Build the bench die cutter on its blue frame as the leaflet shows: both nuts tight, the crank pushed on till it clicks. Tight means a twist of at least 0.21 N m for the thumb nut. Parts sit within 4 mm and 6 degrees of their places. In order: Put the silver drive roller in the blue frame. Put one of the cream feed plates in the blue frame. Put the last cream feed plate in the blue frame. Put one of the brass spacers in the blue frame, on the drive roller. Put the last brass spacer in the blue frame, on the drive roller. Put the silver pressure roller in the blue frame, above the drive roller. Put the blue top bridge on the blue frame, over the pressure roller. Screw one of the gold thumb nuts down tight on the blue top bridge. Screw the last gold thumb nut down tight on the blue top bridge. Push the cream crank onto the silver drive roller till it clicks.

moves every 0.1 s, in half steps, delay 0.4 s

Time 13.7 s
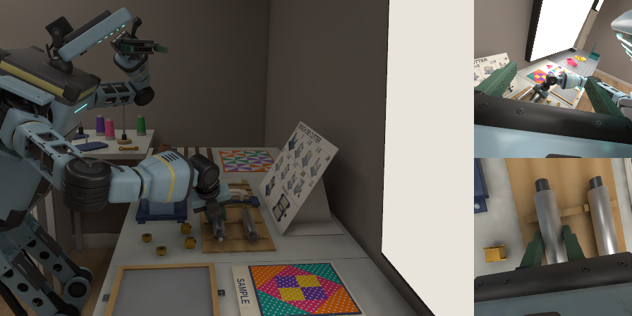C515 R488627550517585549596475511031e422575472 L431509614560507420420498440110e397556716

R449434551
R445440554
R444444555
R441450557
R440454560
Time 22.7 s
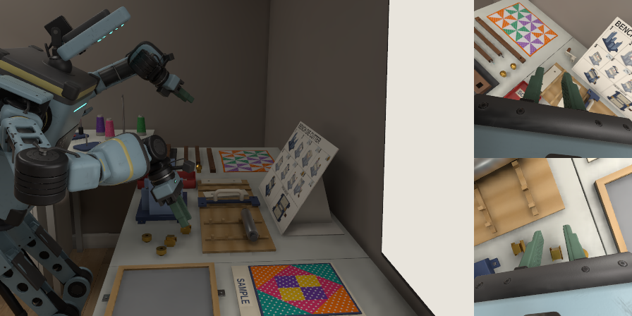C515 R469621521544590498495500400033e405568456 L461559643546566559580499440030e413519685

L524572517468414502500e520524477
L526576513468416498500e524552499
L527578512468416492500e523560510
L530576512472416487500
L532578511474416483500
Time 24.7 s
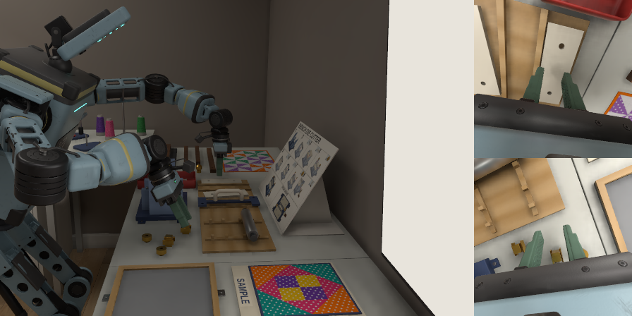C515 R470621521544590498495500400033e405568456 L487626656499600500488500599030e420549686

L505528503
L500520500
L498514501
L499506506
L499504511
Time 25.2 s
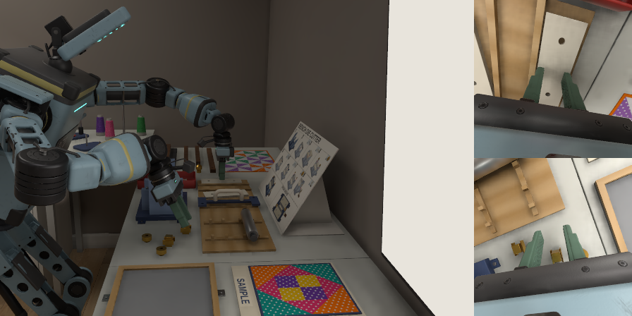C515 R470621521544590498495500400033e405568456 L489632657500600499487501599030e421554685

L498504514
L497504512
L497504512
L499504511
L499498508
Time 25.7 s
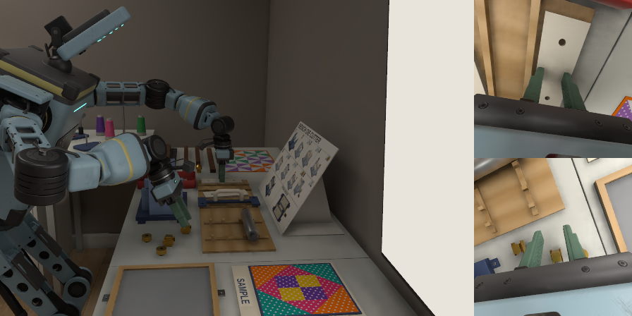C515 R469621521544590498495500400033e405568456 L489633659500600499487501599030e421555685

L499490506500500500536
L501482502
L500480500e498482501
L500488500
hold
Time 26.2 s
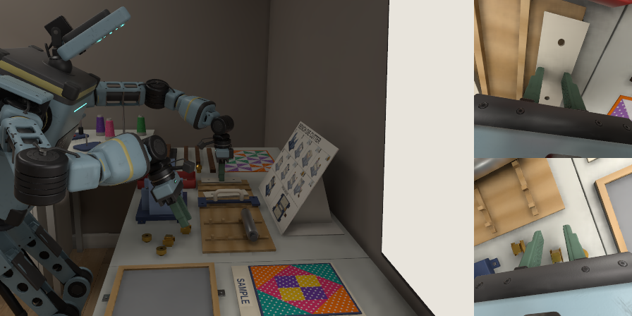C515 R470621521544590498495500400033e405568456 L489633661500600499487501599037e420554687

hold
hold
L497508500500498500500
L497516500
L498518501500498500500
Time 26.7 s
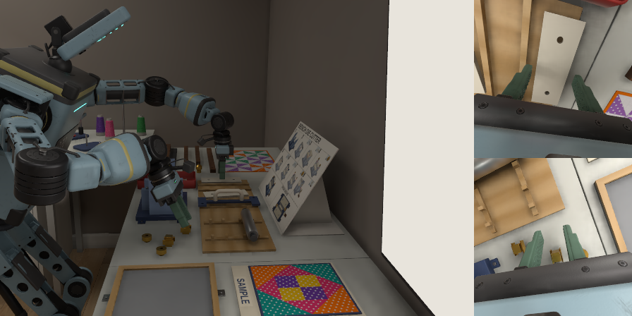C515 R470621521544590498495500400033e405568456 L489630661501600499487501599066e420552687

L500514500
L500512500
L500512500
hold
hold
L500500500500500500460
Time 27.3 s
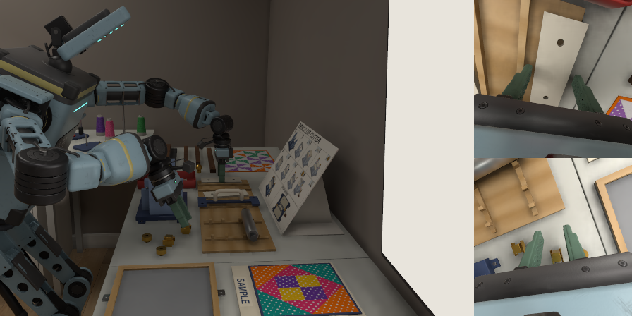C515 R470621521544590498495500400033e405568456 L488634661501600499485501599066e420554687

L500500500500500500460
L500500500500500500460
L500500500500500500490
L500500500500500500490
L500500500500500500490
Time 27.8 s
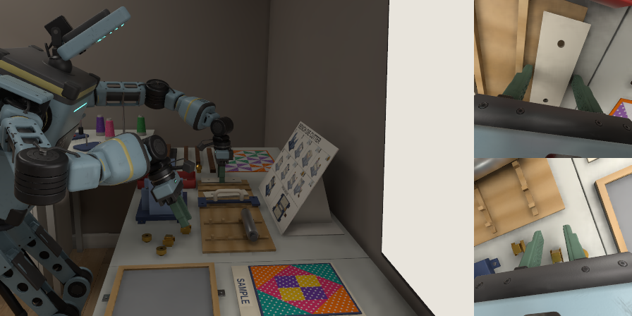C515 R470621521544590498495500400033e405568456 L488635661501600499485501599056e420555687

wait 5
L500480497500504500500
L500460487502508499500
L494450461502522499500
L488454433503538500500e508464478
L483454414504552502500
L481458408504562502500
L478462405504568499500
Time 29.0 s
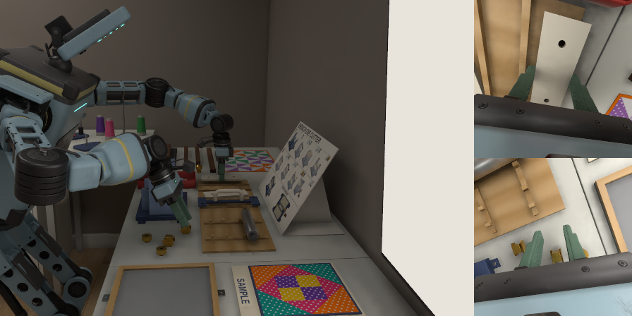C515 R470621521544590498495500400033e405568456 L488629659501600500490500600055e420551687

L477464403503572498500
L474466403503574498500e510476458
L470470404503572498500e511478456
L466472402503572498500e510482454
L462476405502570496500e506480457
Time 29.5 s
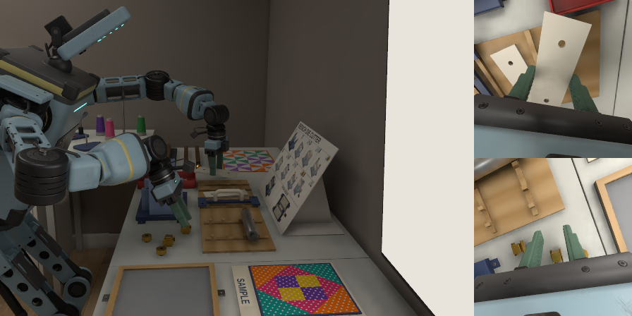C515 R470621521544590498495500400033e405568456 L483618635502600503545496589055e424544677

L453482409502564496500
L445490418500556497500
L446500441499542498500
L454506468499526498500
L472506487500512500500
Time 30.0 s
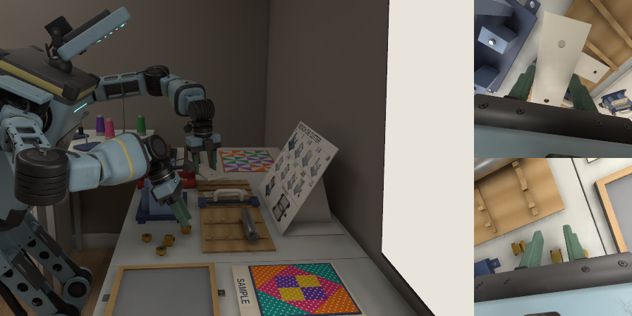C515 R470621521544590498495500400033e405568456 L475610608508600503591491540055e426538665

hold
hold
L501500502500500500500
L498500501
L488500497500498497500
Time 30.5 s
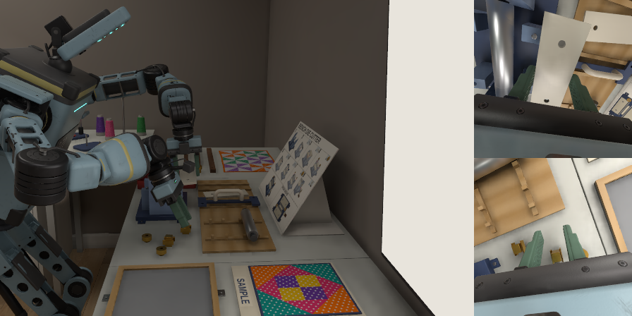C515 R470621521544590498495500400033e405568456 L463611596510599501599490512055e426538663

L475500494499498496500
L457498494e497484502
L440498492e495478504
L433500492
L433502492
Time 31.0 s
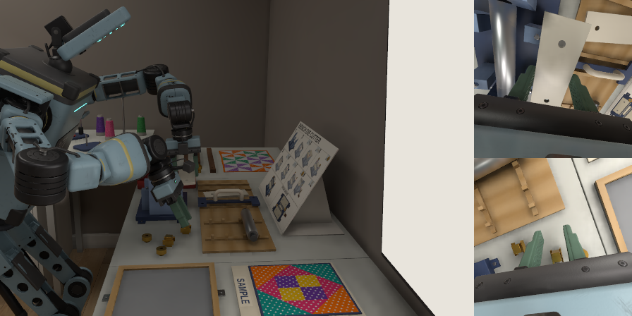C515 R470621521544590498495500400033e405568456 L461611596511599501598489513055e426537663

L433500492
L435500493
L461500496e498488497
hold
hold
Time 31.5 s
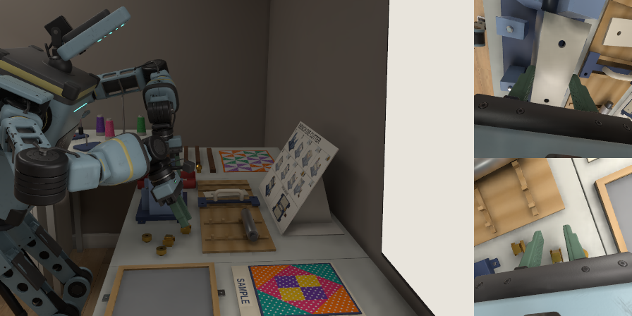C515 R470621521544590498495500400033e405568456 L443611593512599501598488513055e425533664

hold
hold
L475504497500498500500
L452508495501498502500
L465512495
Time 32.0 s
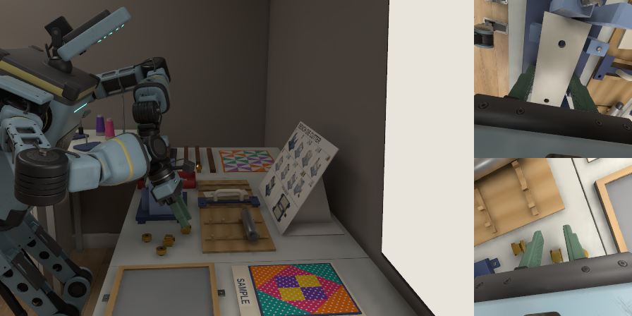C515 R470621521544590498495500400033e406568456 L438611592512599501598488513055e425532664

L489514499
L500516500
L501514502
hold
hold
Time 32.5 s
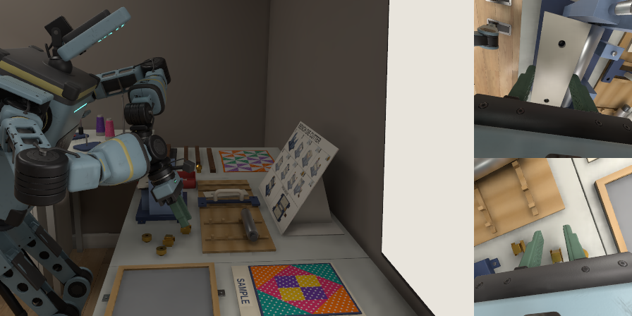C515 R469621521544590498495500400033e405568456 L431613591511599502598489514055e425533662

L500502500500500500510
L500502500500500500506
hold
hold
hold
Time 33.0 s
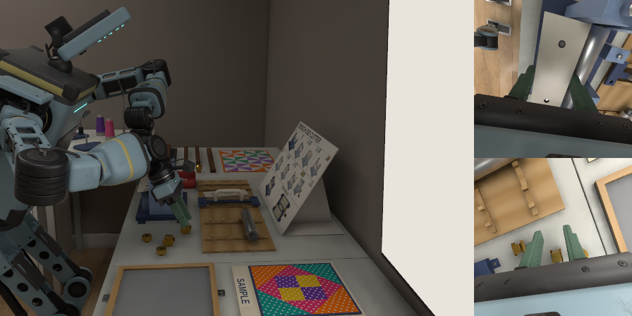C515 R470621521544590498495500400033e406568456 L431616592511599502598489514062e426534662

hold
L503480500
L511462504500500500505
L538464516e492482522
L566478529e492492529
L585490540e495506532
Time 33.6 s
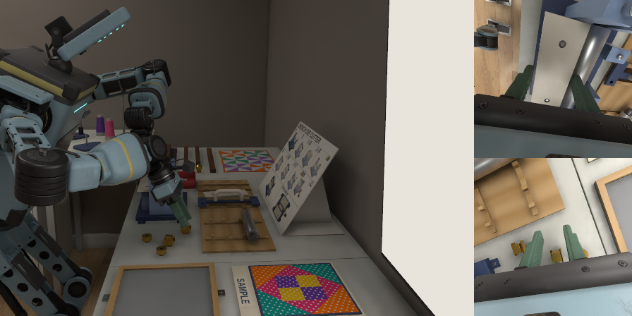C515 R470621521544590498495500400033e406568456 L431614592511599502598489514061e425533662

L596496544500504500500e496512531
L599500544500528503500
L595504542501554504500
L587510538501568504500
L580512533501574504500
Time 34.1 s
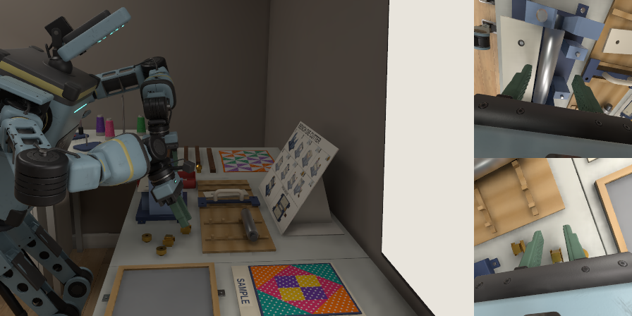C515 R470621521544590498495500400033e406568456 L450608600511599501599489513066e424533670

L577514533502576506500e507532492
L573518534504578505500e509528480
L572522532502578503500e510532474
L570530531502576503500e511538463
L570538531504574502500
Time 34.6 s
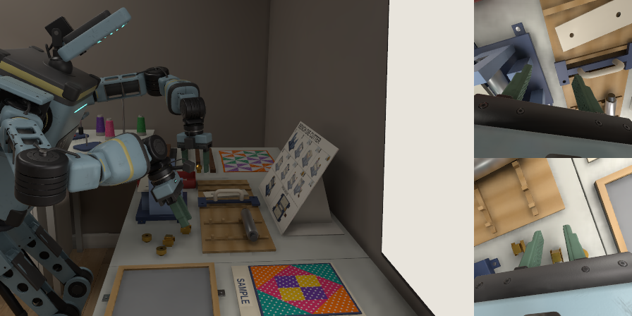C515 R470621521544590498495500400033e406568456 L473611611505600497588495453066e425542672

L558546525506562501500
L539552517503548500500
L520540509503530500500
L507518502502512499500
hold
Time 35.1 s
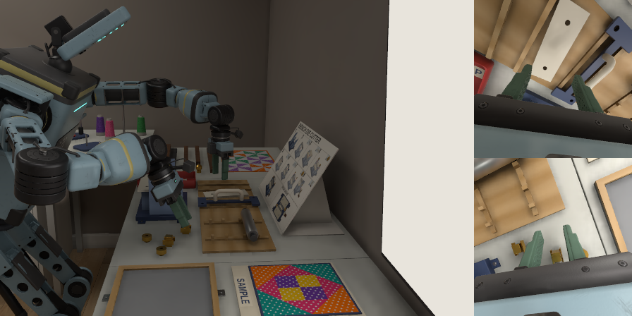C515 R470621521544590498495500400033e405568456 L492620620500600499539499408066e428553661

hold
L502516499500498497500
L503532498499498496500
L503540498
L502538499
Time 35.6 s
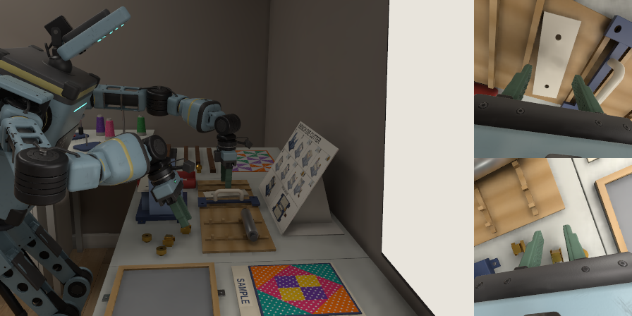C515 R470621521544590498495500400033e405568456 L494625622500600500526500403066e428557658

L500528500
L500516500
L500506500
hold
hold
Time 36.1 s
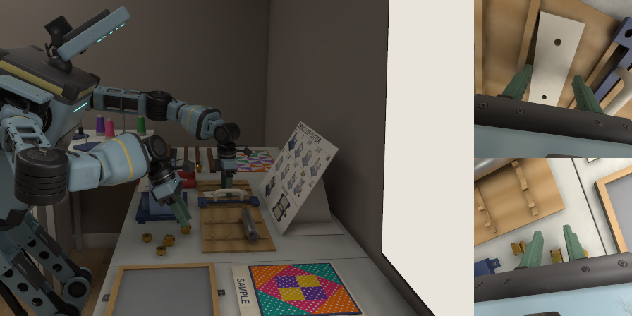C515 R470621521544590498495500400033e405568456 L495634621501600500527499404066e428563656

L500500500500500500460
L500500500500500500460
L500500500500500500460
L500500500500500500490
L500500500500500500490
